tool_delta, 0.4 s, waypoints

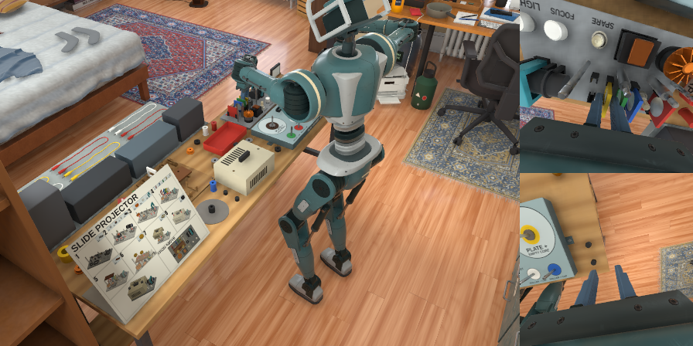R 395 1049 2009, 0 100 0, 52 0 85, 31. L -86 1136 1823, -15 98 9, -51 0 -86, 15. Base. Camera 1201, -1 67 75, 100 1 0

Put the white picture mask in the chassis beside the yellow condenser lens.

R500500500 L489525451500501501500 B500500500
